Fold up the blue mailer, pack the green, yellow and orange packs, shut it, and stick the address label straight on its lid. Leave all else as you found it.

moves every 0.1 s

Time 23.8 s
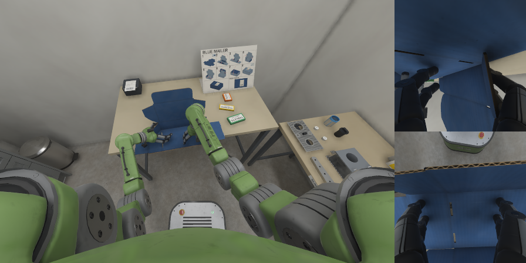C558 R500686354500600501401500484126t518426646i518575646m482575646r482426647e532629283 L450681364558555560432492573086t519552646i518451646m482450647r482549646e445641257 E500557

Ri500498501r500510503 Li500497501
Lt500497500r500494500
R505501499501501500500i500497501m500493503
R512478503505500501500m500493503e507505491 L501508496502501503500t500497501i500496501r500496501
R518456506507503503500t501501501m500494503e511503491 L501508495503501503500
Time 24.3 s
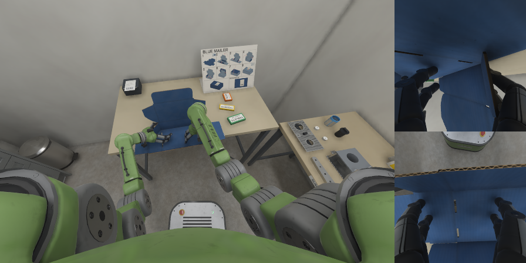C558 R502680354499600506401500484126t519426646i518573647m482569648r482434649e533629281 L450681364558555560432492573086t519551646i518449646m482450647r482548647e445640256 E500557

R523444506506512507500t500500501i500499500m500501499r500497499e513498497 L502508494503501504500r500497501
R525451502502523511500i500501500m500504498r500492498e515493498 L502508494503500504500r500498500e503501494
R525466499497534514500t499500500m500505498 L502508495503500504500i500497501e504505493
R523479496493539515500r500495498 Lr500498500e503505493
R522485495491541516500
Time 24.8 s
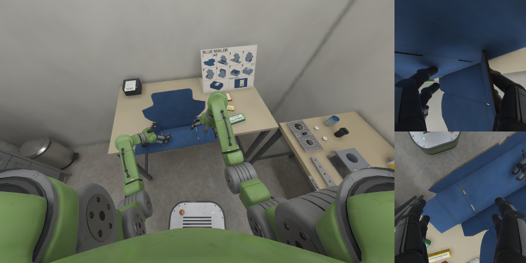C558 R513662354481598509409479535126t518426647i518574647m482573647r482427647e541628278 L450681364558554561432490573086t519551647i518450647m482450647r482549647e446642255 E500557

R522486495491541516500 Lr500498500
R522491494490541516500 Lt499497500
R521498493489541516500
R522506493487540515500 Li500496501r500498500
R522513492486539515500
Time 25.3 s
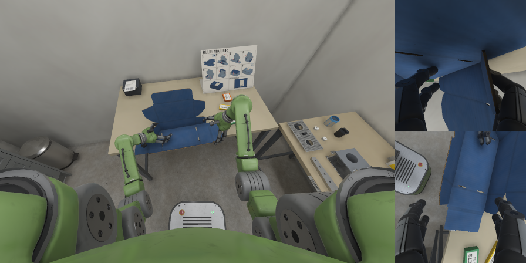C558 R524660351461591512465474590126t518426647i518574647m482574647r482426647e549627271 L450681364558554561433490573086t518551647i518449647m482450647r482550647e446642255 E500557

R522518492485539515500 Lr500499500
R518528494486531512500 Lt500498499
R508544499489515506500 Li500496500
R498548509491501501500 L502509496
R492536524493496499500 Lt500497500
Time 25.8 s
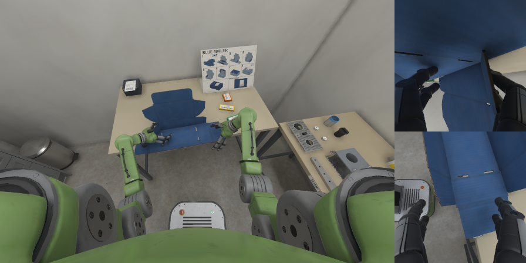C558 R528679352453588506499493600126t518426647i518574647m482574647r482426646e552630269 L450681364558554561433489573086t518551646i518450647m482450647r482551647e445642256 E500557

R490519533494497499500 Lr500498500
R490507533495500499500e498488542
R492500529496504499500e497490532 Le503501495
R493495524498509500500
R493494520499511500500 Lt501497501
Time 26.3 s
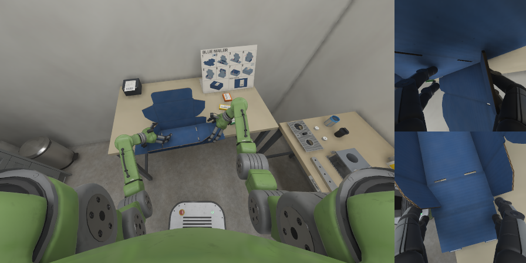C558 R524681366453588502506501600126t518425647i518574647m482574647r482426646e552625287 L450681363558554561433489573086t518551646i518449646m482450647r482551647e446642255 E500557

R492496516499511500500
R489497513498506500500t501501500
R485498510499496500500
R482498508500487499500t501502500
R481498504500480499500t501502500
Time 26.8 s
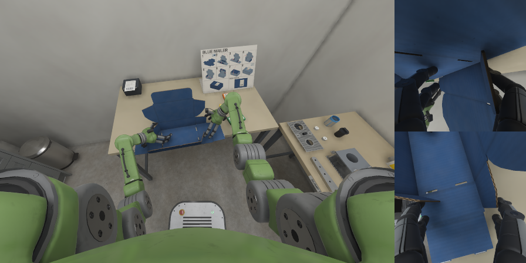C558 R517680372454589498501503600126t519425646i518574647m482574647r482426646e549620295 L450681363557554561433489573086t519551647i518449646m482450647r482551647e446642255 E500557

R484498501500480499500 Lt499497500
R492499499500488499500t500502501
Lr500497500
hold
hold
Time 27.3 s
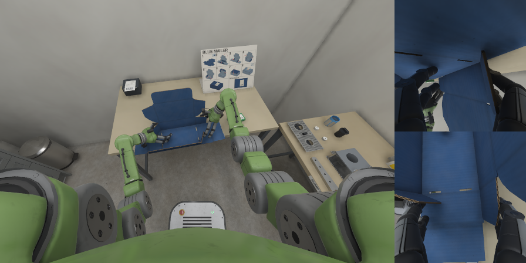C558 R514680372456589490486503599126t518427647i518574647m482574647r482426646e547615301 L450681363557554561433489573086t518551647i518449646m482450647r482551646e446642255 E500557

hold
R500500500
R501501501t501500500 Lt500497500
Rt501500500
Rt500500501 Li500496501
Rt499500500
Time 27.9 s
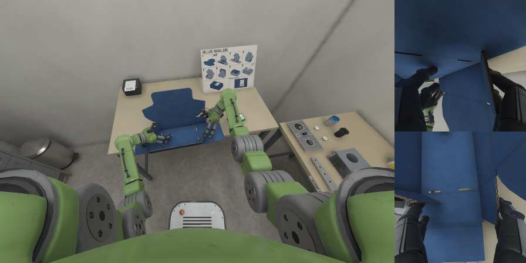C558 R514680372456589491486503599126t519426647i518574647m482574647r482426646e547615302 L450681363558554561433489573086t518551647i518449646m482450647r482551646e446642255 E500557

hold
Rt500501500
hold
R500499498501499499500t501506500i500495500m500495500r500505500
R500498495503496497500t500511500i500489500m500489500r500511500
R500497492504495495500t500512500i500488500m500488500r500512500
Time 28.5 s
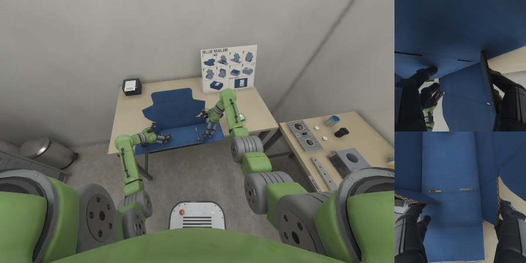C558 R514680371457590491484502599122t518431646i518569647m482568647r482432647e546616300 L450681363558554561433489573086t518551647i518449647m482450647r482551646e446642255 E500557

R500498491503497494500t500511500i500499500m500489500r500511500
R499498492502499493500t500508500i500506500m500489500r500511500
R499498492501500493500t500506500i500505500m500489500r500511500
R499498491501500494500t500505500m500501500r500504500 Li500496500
R499498491501500494500t500506500r500504500
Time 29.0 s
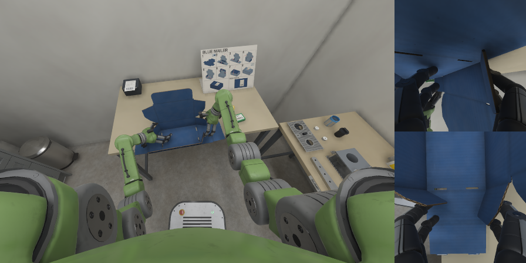C558 R514679367468595494481500598111t518444646i518571646m482555647r482448647e544619295 L450681363558554561433489573086t518551647i518449647m482450647r482550646e446642255 E500557

R498498492501500493500t500507500 Lt501497500
R497498492501500493500t500506502i500480505m500480500r500518500
R497497492502500494500t500518501i500458505m500459496r500536495
R496497492502500494500t501529497i500440498m500445487r500549486 Lr500499500
R496498494501500493500i500450495m500461488r500536488
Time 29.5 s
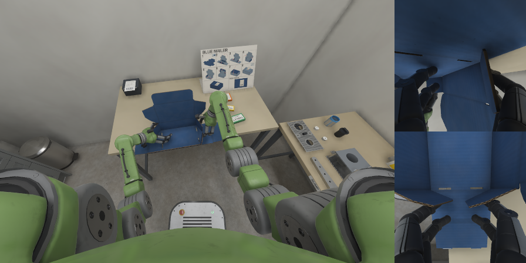C558 R514677364479598496482500598058t518464647i518538651m482521644r482481643e541621290 L450681363558554561433489573086t519550647i518449646m482450647r482550646e446642255 E500557

R494497497501499493500t500518494i500466486m500485495r500511497 Lt499498500
R490497498501500494500t500500499i500495494m500512505r500486507 L501509496501500502500r500500501
R483498496501500494500t500488502i500516501m500522507r500476508 Lt499499500
R476498495501500493500t500479504i500531507m500530507r500470507
R472499494502500493500t500480502i500530505m500527504r500474503 Li500497501r500498500
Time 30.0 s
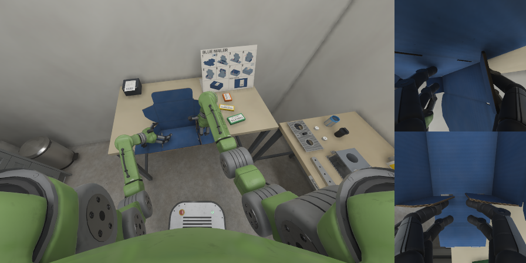C558 R508677362490599498481500598031t518471645i518518643m482521644r482478645e535619290 L450681363558554561433489573086t518551647i518448646m482450647r482552647e445642255 E500557

R471499494502500493500
R473499494501500494500t500494500m500508500r500492500
R479498495501500496500m500503500r500496500
R489499497t500498500i500503500m500503500r500497500 Lr500497499
Rt500498500i500504500r500497500 Li500498501
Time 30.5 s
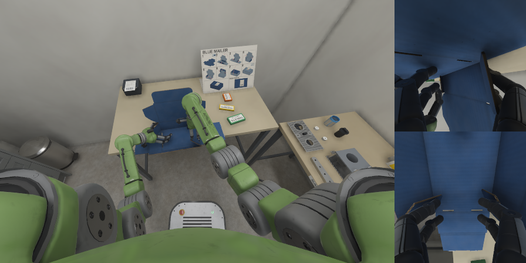C558 R496676360500600500481500598071t518455646i518543647m482543647r482456647e528617290 L450681363558554561433489573087t518551646i518448647m482450647r482552647e446642255 E500557

R500500500t500497500m500503500r500497500 Lr500497499
Ri500504500 Lr500496500
Rm500502500r500498500
R500500499
hold
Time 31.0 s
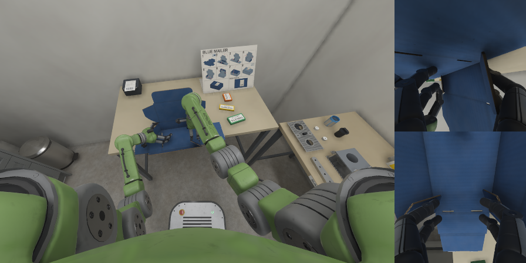C558 R495676360500600500481500598076t518453646i518545647m482546647r482454647e528617290 L450681363558554561433489573086t518551647i518448647m482450647r482552646e446642255 E500557

Rm500501500r500499500
Li500499501r500496501
Ri500502500m500501500
R503487500t500498500m500501500r500499500
R507462500500500501500t500497500i500503500m500502500r500498500
R519453495500504508500t500496500i500504500m500504500r500496500 Lr500495500
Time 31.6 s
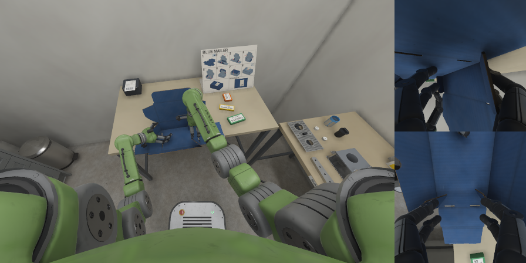C558 R497666360498600501482499598080t518452646i518548647m482548647r482452647e529615290 L450681363558554561433489573087t518551647i518448647m482450647r482551647e446642255 E500557

R539471485501511519500i500505500e537512474
R557494475501517528500e552530455 Lt501499500
R565506470502520533500t500499500
R566510469502521535500 Li500500501
R564515469502521535500 Lt500500501i500499500
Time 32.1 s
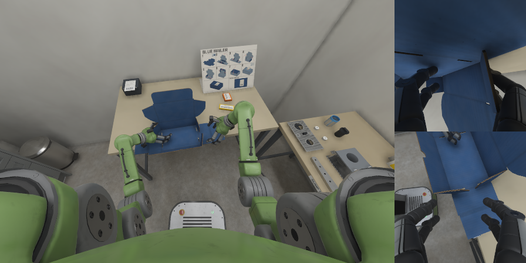C558 R525664347450585513516494599087t518449646i518552647m482551647r482449647e550626267 L449681363558554561433489573086t519551646i518449647m482450647r482551646e445642255 E500557

R560522472502519531500 Li500499500
R554534477502515525500
R547546483501510517500 Li500499500
R538557490500505509500
R527552496500502503500 Lt499498500r500496501
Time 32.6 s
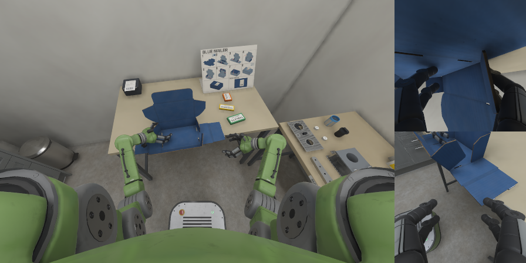C558 R548685338428564527535500594087t518449646i518552647m482551647r482449647e556634254 L450681364558554562432489573087t519551647i518449646m482450647r482551646e445642255 E500557

R514531498 Lt499498499
hold
L501509496
hold
hold
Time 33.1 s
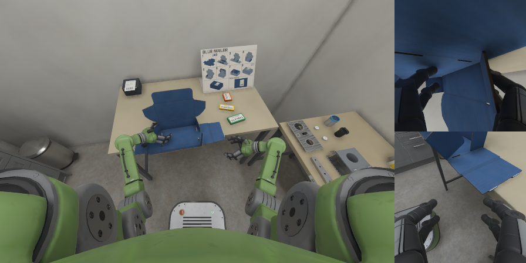C558 R551689338428564527536500593087t518449646i518552647m482551647r482449647e558635255 L450681364558554562432489573086t518551646i518449646m482450647r482551647e446642255 E500557

R489510503 L501508496503501503500r500495500
R479520505500501500500 L501508495505500503500i500500501
R473524506 L501507495506500503500
R475518506500501499500 L502507495507500504500
R486490504500498498500 L502507495506500504500
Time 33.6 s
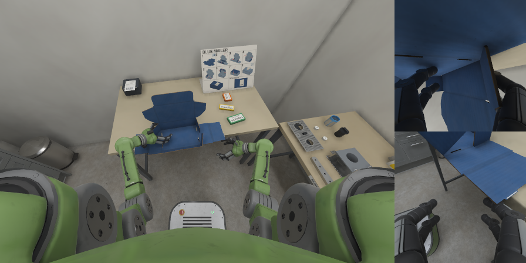C558 R540698341429565527536501593087t518449646i518552647m482551647r482449647e556637255 L450680363557550565433483572086t518551646i518449646m482450647r482550647e446642253 E500557

R497460503499495496500 L501508496505500503500i500500502
R498443503498490492500i500500499 L501508496t501498501
R491442502497487488500
R484445502498486484500e497484515 Lr500496500
R478451501499486481500e494486514 Lt500498500r500495500
